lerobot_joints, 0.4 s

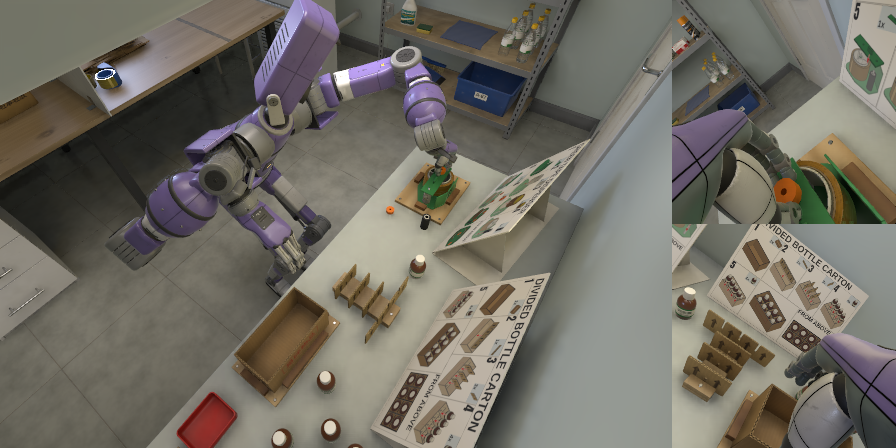R joints 153 83 -72 127 94 -97 44, 409 -305 238, 0 0 -100, 100 0 0, 96, tips 15 -12 123, 21 106 124, 4 106 125, -13 107 122. L joints 149 43 -110 100 79 -109 134, 549 274 93, 0 -1 -100, -11 -99 1, 18, tips 15 -31 124, 23 -64 124, 6 -64 125, -10 -42 56. Torso joints 261. Base. Camera 794 -569 935, -38 46 -81, 80 60 -3
{"right_j1.pos": 153.3, "right_j2.pos": 82.9, "right_j3.pos": -71.7, "right_j4.pos": 127.3, "right_j5.pos": 94.0, "right_j6.pos": -97.4, "right_j7.pos": 44.4, "right_grip.pos": 100, "right_thumb_x.pos": 15.0, "right_thumb_y.pos": -12.0, "right_thumb_z.pos": 123.1, "right_index_x.pos": 21.1, "right_index_y.pos": 105.6, "right_index_z.pos": 124.2, "right_middle_x.pos": 4.0, "right_middle_y.pos": 106.3, "right_middle_z.pos": 125.3, "right_ring_x.pos": -12.5, "right_ring_y.pos": 106.7, "right_ring_z.pos": 121.6, "left_j1.pos": 148.8, "left_j2.pos": 43.3, "left_j3.pos": -109.7, "left_j4.pos": 99.8, "left_j5.pos": 79.4, "left_j6.pos": -109.5, "left_j7.pos": 133.5, "left_grip.pos": 19, "left_thumb_x.pos": 14.7, "left_thumb_y.pos": -30.9, "left_thumb_z.pos": 123.7, "left_index_x.pos": 23.3, "left_index_y.pos": -63.8, "left_index_z.pos": 124.5, "left_middle_x.pos": 5.7, "left_middle_y.pos": -63.9, "left_middle_z.pos": 124.9, "left_ring_x.pos": -10.0, "left_ring_y.pos": -42.1, "left_ring_z.pos": 56.2, "t1.pos": 261.2, "forward.pos": 0.0, "left.pos": 0.0, "turn_left.pos": 0.0}

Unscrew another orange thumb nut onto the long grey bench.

{"right_j1.pos": 153.2, "right_j2.pos": 83.0, "right_j3.pos": -71.8, "right_j4.pos": 127.4, "right_j5.pos": 93.9, "right_j6.pos": -97.2, "right_j7.pos": 44.5, "right_grip.pos": 100, "right_thumb_x.pos": 14.9, "right_thumb_y.pos": -12.0, "right_thumb_z.pos": 123.1, "right_index_x.pos": 21.1, "right_index_y.pos": 105.6, "right_index_z.pos": 124.3, "right_middle_x.pos": 3.9, "right_middle_y.pos": 106.3, "right_middle_z.pos": 125.3, "right_ring_x.pos": -12.6, "right_ring_y.pos": 106.7, "right_ring_z.pos": 121.6, "left_j1.pos": 149.8, "left_j2.pos": 30.8, "left_j3.pos": -120.3, "left_j4.pos": 73.2, "left_j5.pos": 106.1, "left_j6.pos": -115.9, "left_j7.pos": 166.1, "left_grip.pos": 3, "left_thumb_x.pos": 17.8, "left_thumb_y.pos": -56.7, "left_thumb_z.pos": 113.6, "left_index_x.pos": 21.8, "left_index_y.pos": -53.0, "left_index_z.pos": 120.6, "left_middle_x.pos": 5.9, "left_middle_y.pos": -51.2, "left_middle_z.pos": 118.9, "left_ring_x.pos": -9.9, "left_ring_y.pos": -42.2, "left_ring_z.pos": 56.2, "t1.pos": 262.3, "forward.pos": 0.0, "left.pos": 0.0, "turn_left.pos": 0.0}
